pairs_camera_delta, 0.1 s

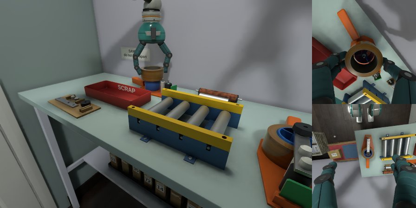R 218 -130 92, 0 91 42, -79 -25 55, 126, tips 0 -75 146, 12 74 147, -12 74 147. L -13 -125 531, 1 90 43, 99 -8 15, 76, tips 0 47 145, 12 -45 147, -12 -46 147. Base. Camera 190, 0 -91 -42

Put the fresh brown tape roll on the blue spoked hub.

R: position x=+0 y=+0 z=+0 | L: position x=+0 y=+4 z=+2 rotation rx=+0.0 ry=-0.2 rz=+0.4 grip=-15 thumb thumb_x=+0 thumb_y=-19 thumb_z=-2 index index_x=+0 index_y=+15 index_z=-1 middle middle_x=+0 middle_y=+16 middle_z=-1 | base forward=+0 left=+0 turn_left=+0.0
